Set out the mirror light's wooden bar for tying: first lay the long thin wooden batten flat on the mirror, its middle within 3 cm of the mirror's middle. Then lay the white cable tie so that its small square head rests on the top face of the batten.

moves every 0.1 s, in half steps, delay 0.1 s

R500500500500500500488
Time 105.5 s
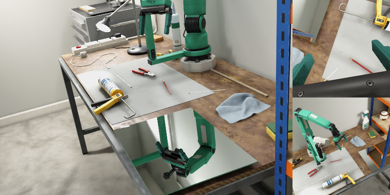C524 R500578572479589460418506557110

R512508503500498500500
R533524505501494497475
R564544511503488497500
R590562515503480497488
R608574517504472498500
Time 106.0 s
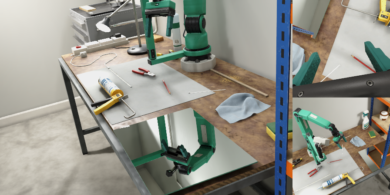C524 R507583573482590460415506553073

R621582520505468498488
R628584521505464498500
R632586522505462498488
R634588521505460498500
R634588521505458498487
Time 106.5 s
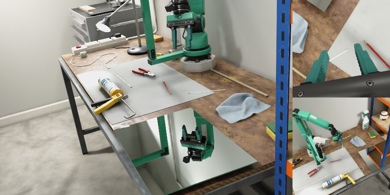C524 R531600577492591460405506532049

R635588523506456499500
R635588523506454499494
R638586524506454499500
R638586524506454499500
R636586525506454499500
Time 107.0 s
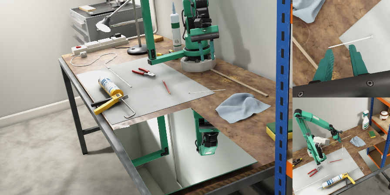C524 R556617581504593463400505503030

R631584524504456500500
R620576523504460500500
R607568520502464499500
R589556517502470499500
R572546514500476500500
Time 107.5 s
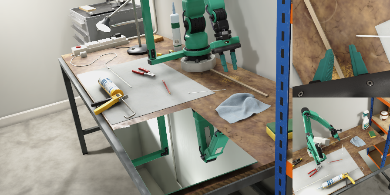C524 R577632585512594468403505476030

R553530511
R532518508500492500500
hold
hold
R504500500500500500500
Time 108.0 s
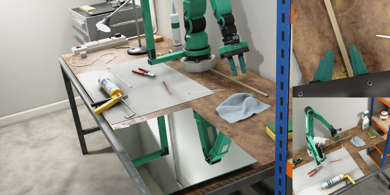C524 R584636587515594469405505470030

hold
R502504499
R500518500
R500534500
R498544501
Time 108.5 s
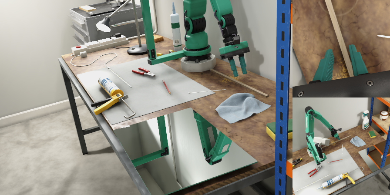C524 R584638587515594469405505470030

R498546501
R498540501
R500532500
R500520500
hold
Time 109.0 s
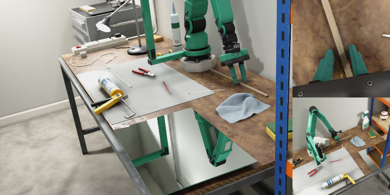C524 R584645587515594469405505470030

hold
R500500500500500500470
hold
hold
hold
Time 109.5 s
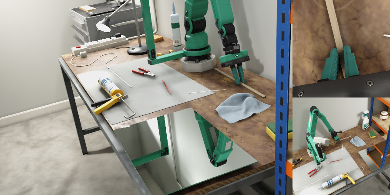C524 R584645587515594469405505470011

R499496498
R499482498
R498464496
R499446492500502500500
R498436486
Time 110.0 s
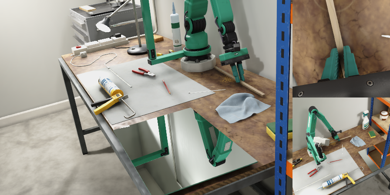C524 R584641586515594469405505470011

R499438478500504500500
R499448474500504500500
R499466478
hold
hold
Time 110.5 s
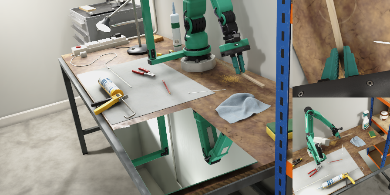C524 R584632582514594469404505472011

hold
hold
R488494479500506500500
R475490454499514498500
R459482422497522499500
R445478397495526498500
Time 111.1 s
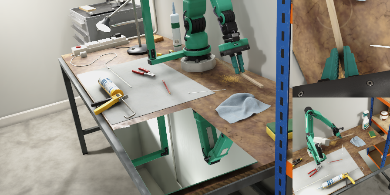C524 R581630577513594468403505477011

R432474382495528498500
R424474374495530498500
R419474372496530500500
R414474372493528499500
R412476373494526501500
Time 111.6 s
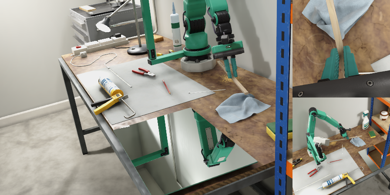C524 R568625553507593463400506497011

R410478374494524501500
R410480374494522501500
R410482374494522501500
R409484376494520501500
R409484376493520499500
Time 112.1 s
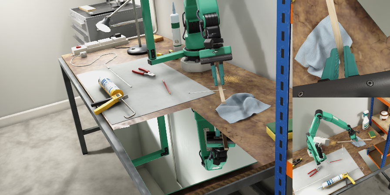C524 R551622528501591459401506512011

R408486379494518501500
R408486379494518501500
R408488379492516501500
R408488377492516501500
R408490377492514501500
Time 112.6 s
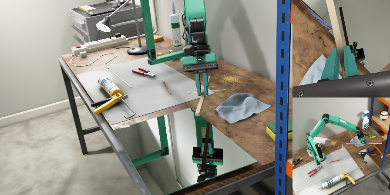C524 R533619504496589456403507523011

R408492379494514501500
R414494387494512501500
R421496393494510501500
R430498407494508501500
R442502421494506501500
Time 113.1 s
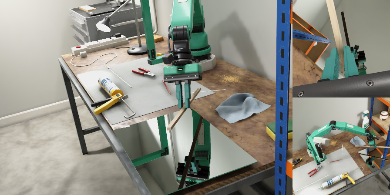C524 R516618482492588453405508531011

R450506433495506502500
R455510439
R462530449498504501500
R470556458
R479574472
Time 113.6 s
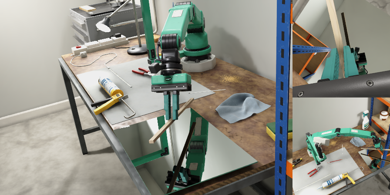C524 R508622470490587452406508533011

R487580482498502501500
R494574492
R498566496
R499554498
R500542500500500500519
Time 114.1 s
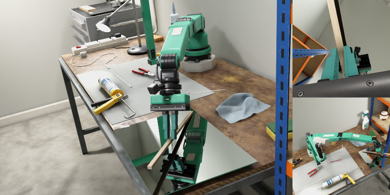C524 R506636468490587451406508534011

R500526500
hold
hold
hold
hold
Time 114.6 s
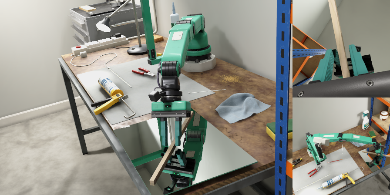C524 R506639468489587451406508534030

R500474500
R502450504
R504432518501504497500
R507432536502508495500
R511438554503514492500
R515452572505520487500
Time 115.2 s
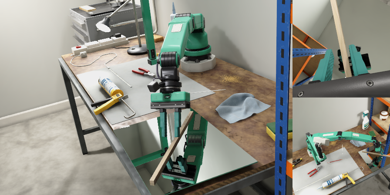C524 R507630471490587452407509536030

R518470588509526485500
R521484605512532482500
R523490624513538479500
R527494639514542476500
R530496649515546476500
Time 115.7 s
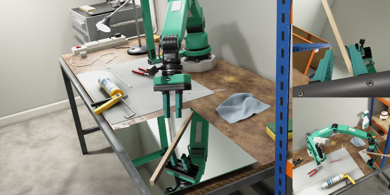C524 R511624493491591460420517557030

R532500654516548477500
R530502655518550477500
R530504655519552478500
R530506655520552480500
R531508657518552481500
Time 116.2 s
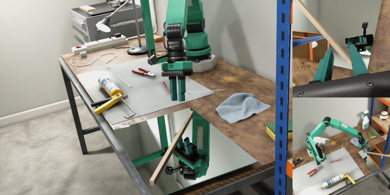C524 R517624523494596472446520582030

R530510655519552483500
R530512655518550486500
R531518653518550486500
R530522651518548487500
R530528644517546490500
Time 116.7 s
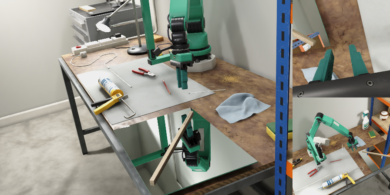C524 R523626550496598483476516596030

R527534635516540491500
R525540618513534494500
R519544597511526495500
R515542572507516497500
R510538551
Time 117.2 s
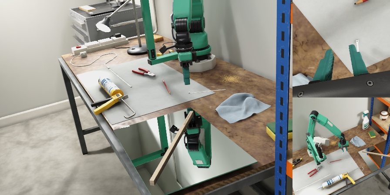C524 R528633574498600492501508600030

R506524528502504499500
hold
hold
hold
R500516500500500500488
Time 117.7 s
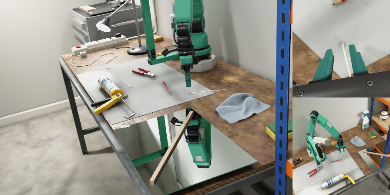C524 R529637579499600494504506600030

R500532500
R500542500
R500542500
R500534500
R500528500
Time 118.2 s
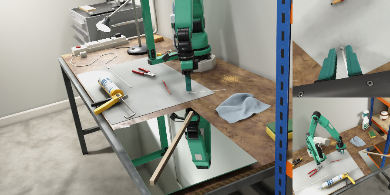C524 R529644579499600494504506600018

hold
hold
hold
R500502500500502500482
hold
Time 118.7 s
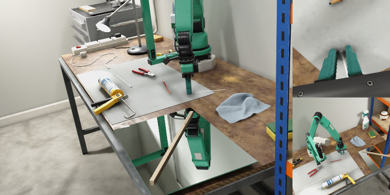C524 R529646579499600494504506600018

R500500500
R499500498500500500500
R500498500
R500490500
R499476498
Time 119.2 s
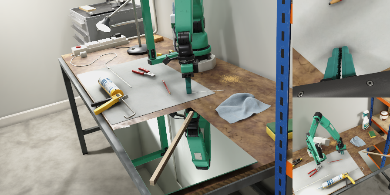C524 R529646579499600494505506600005

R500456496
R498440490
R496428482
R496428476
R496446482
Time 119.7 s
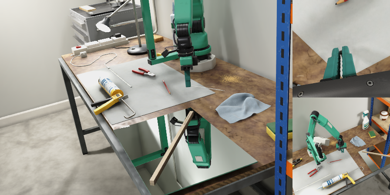C524 R528635577499600494505506600006

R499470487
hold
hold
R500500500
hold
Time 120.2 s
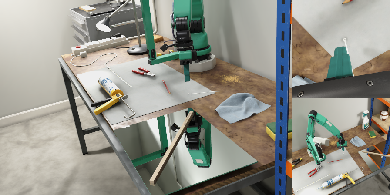C524 R528631575499600494505506600000

R500500500
R500510500502500499518
R499528503504498498500
R498546505506496499500
R499558507506496499500
R499560507
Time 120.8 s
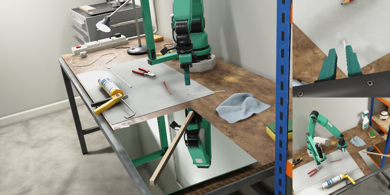C524 R528637576499600497503503600018

R500556504504498498500
R499546503
R500536500
R500524500
R500512500500500500500
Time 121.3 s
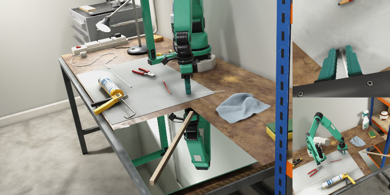C524 R528646576500600498502502600018

hold
hold
R500500500500500500482
hold
hold
hold
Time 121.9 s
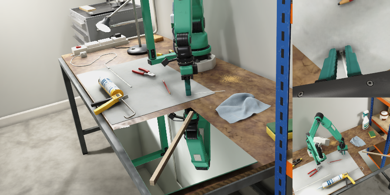C524 R528646576500600498502502600006

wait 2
R500494500
R500484500
R498468496
R499450494
R498434486
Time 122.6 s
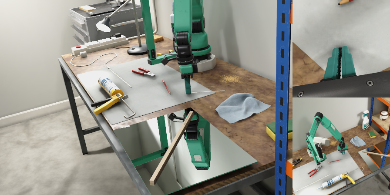C524 R528643576500600498502502600005

R497426479
R496436477
R497458484
hold
hold
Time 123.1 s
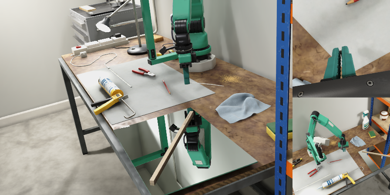C524 R527632573500600498502502600005

hold
hold
R496486477498514501500
R492472453496532500500
R487464418493556499500
